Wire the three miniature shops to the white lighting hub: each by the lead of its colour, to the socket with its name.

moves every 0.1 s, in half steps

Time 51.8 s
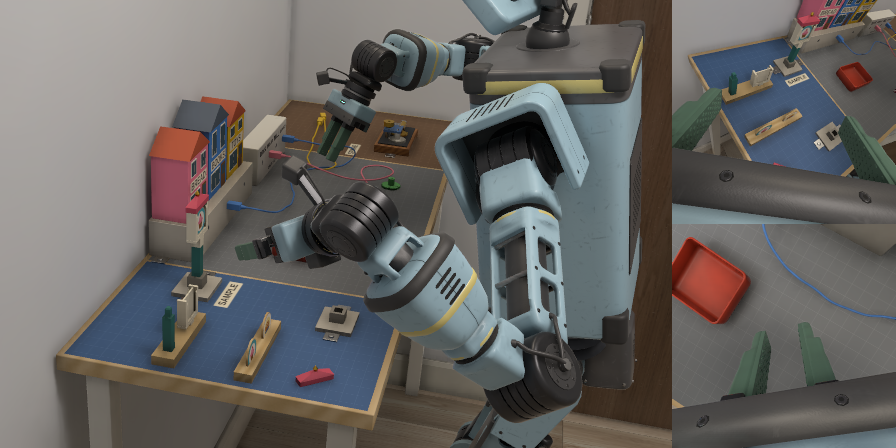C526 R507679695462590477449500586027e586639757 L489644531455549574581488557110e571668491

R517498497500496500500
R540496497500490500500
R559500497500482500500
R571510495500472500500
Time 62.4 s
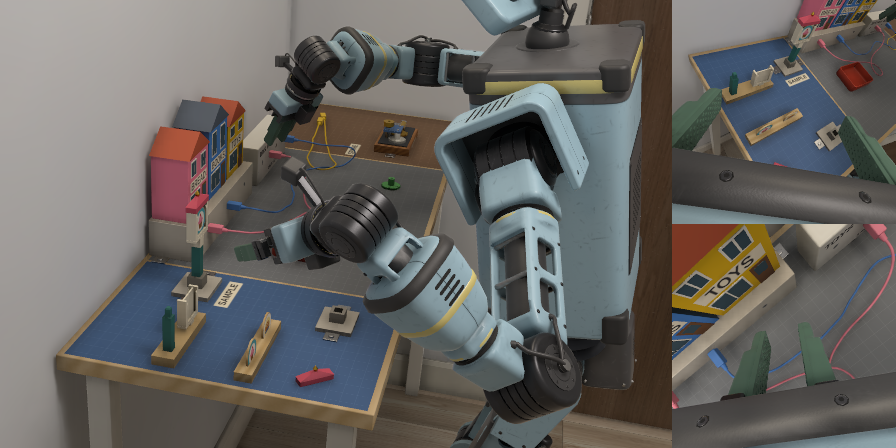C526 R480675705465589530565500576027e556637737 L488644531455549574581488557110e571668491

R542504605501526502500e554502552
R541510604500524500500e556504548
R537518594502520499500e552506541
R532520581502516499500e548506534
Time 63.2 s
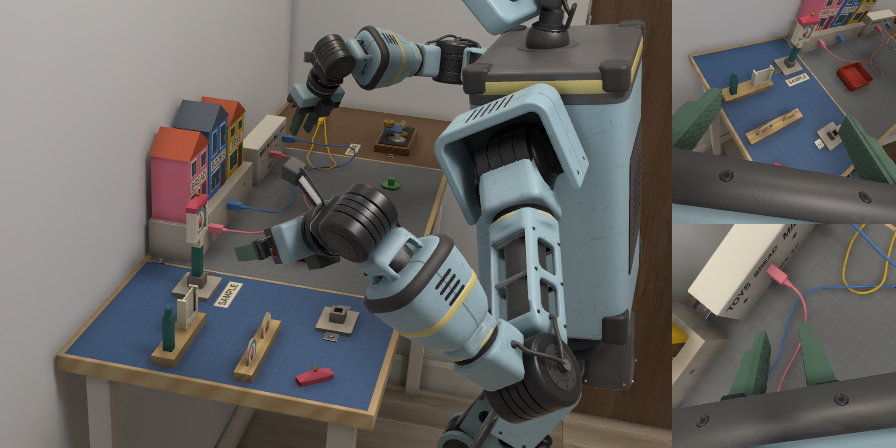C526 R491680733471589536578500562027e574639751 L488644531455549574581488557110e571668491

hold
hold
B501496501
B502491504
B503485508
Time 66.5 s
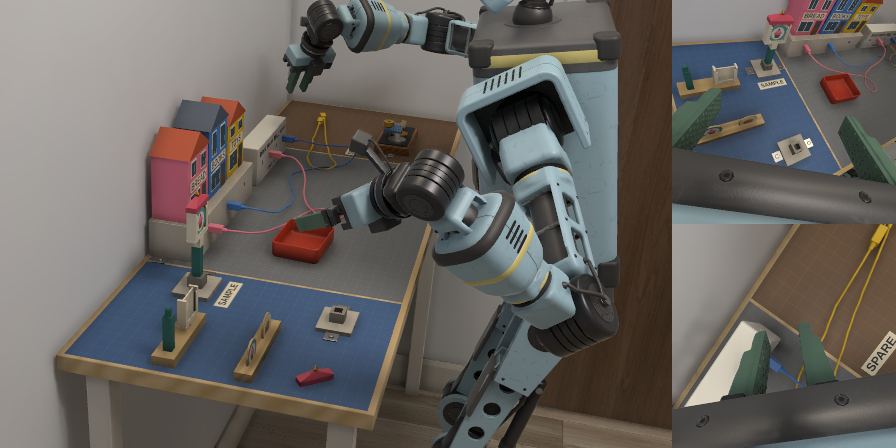C526 R487675793474589539583500556027e572635800 L506644558443549566571488569110e594668531

R531510600500522500500
R531512600500524500500
R530516598500524500500
R530522596502522499500
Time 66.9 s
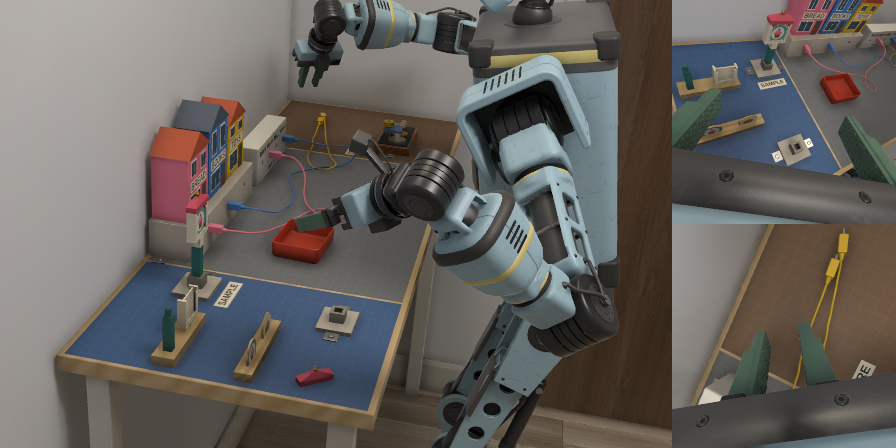C526 R494678815482589542592500540027e579635803 L506644558443549566571488569110e594668531

R530526596502522499500e523498508
R530530596501522502500e518498508
R530534591501522502500e512504504
R529546588500522500500e504510500
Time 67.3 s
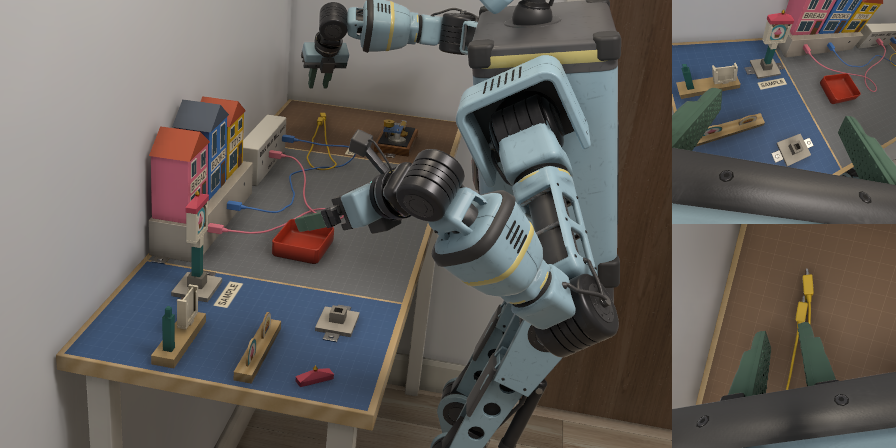C526 R500685835489589545597500524027e583636805 L506644558443549566571488569110e594668531

R526550580500522500500
R521558563502516499500
R514552546503508501500
R508544525
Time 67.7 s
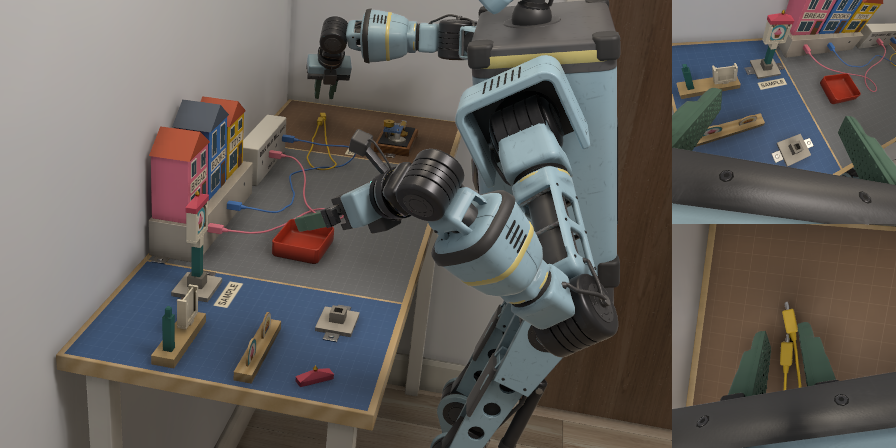C526 R504697848493588546599500514027e582639804 L506644558443549566571488569110e594668531

R503532512500502500500
R501516502
R500506500
hold
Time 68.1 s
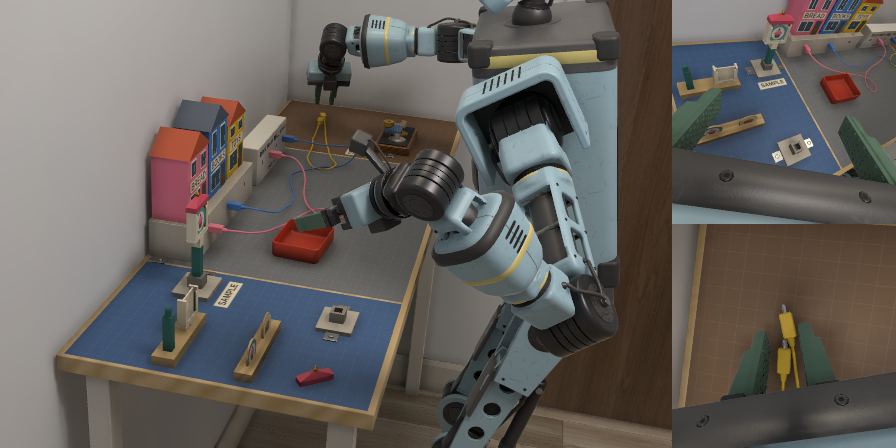C526 R504700848494588546599500514027e582641803 L506644558443549566571488569110e594668531

hold
R500514506
R499526513500498500500
R499532513
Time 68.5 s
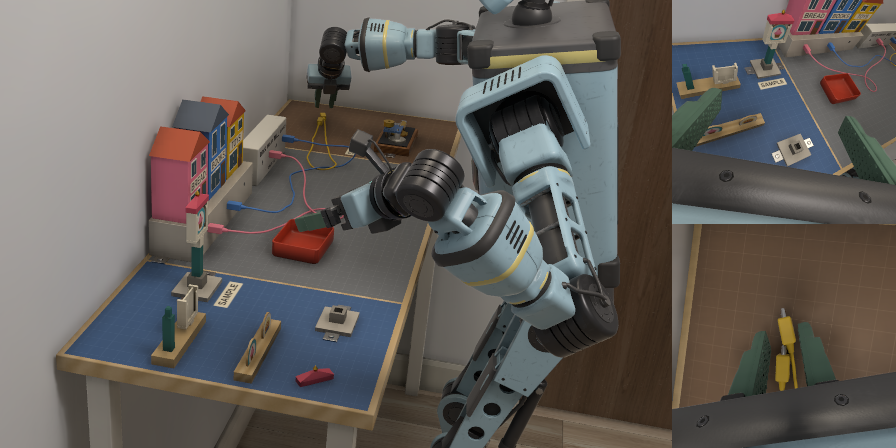C526 R504704850493588546599500514027e581642803 L506644558443549566571488569110e594668531

R498532512
R501528508
R501522504502498499500
R501520502
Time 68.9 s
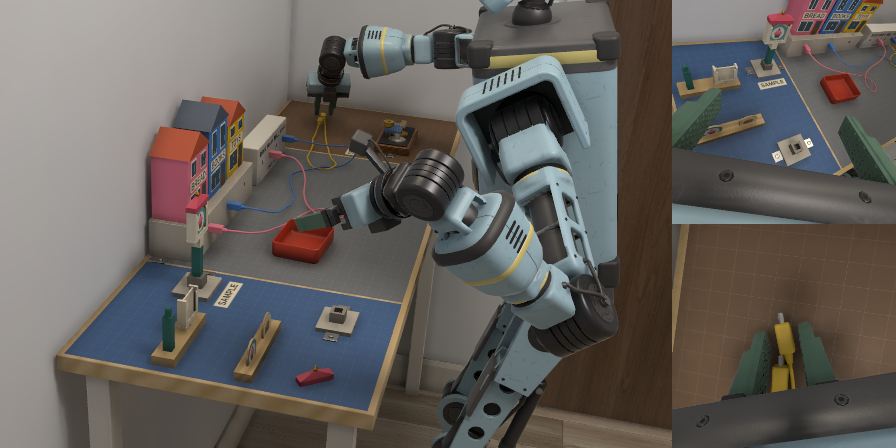C526 R504709852493588547599500515027e579644802 L506644558443549566571488569110e594668531

R500520500
hold
hold
R500500500
hold
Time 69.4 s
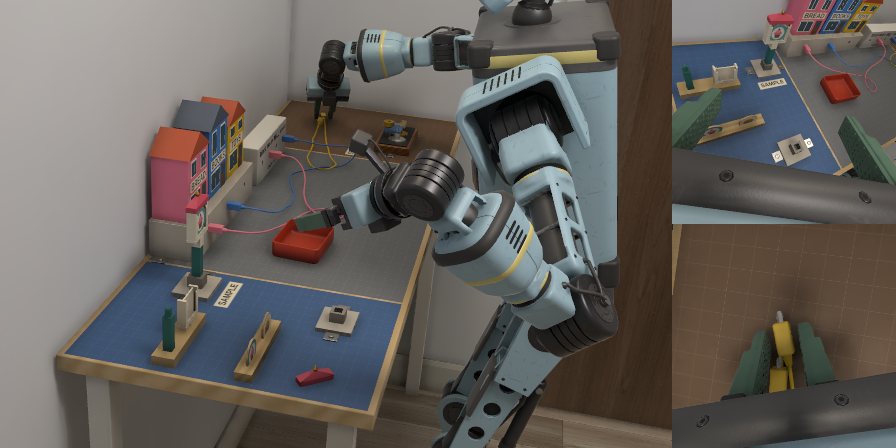C526 R504711852493588547599500515027e579646801 L506644558443549566571488569110e594668531

R500500500500500500473
hold
hold
hold
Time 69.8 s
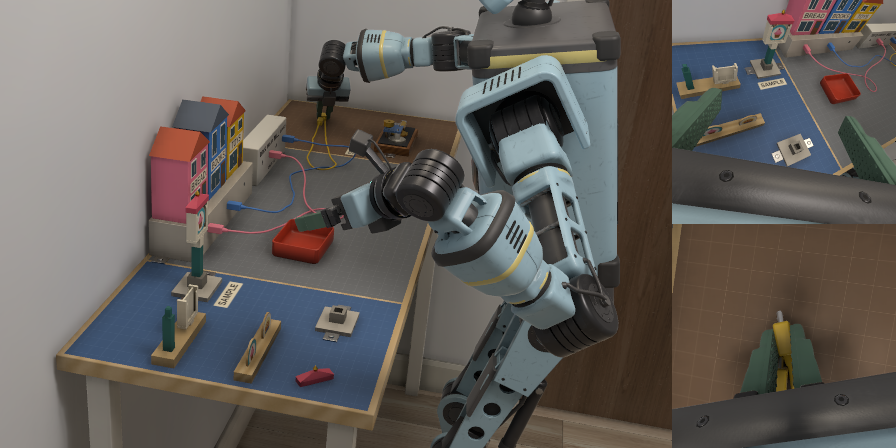C526 R504711852493588547599500515013e579646801 L506644558443549566571488569110e594668531

R500498500
R498482494
R497460486
R495436472498496501500
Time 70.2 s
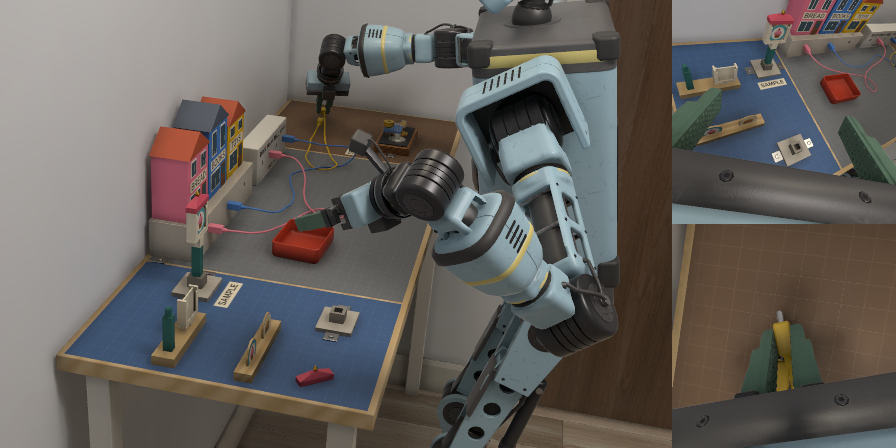C526 R503705849493588547599500516013e580644802 L506644558443549566571488569110e594668531

R496424458498490501500e528464517
R494418442500482500500
R491422428500476500500
R488430416500472500500
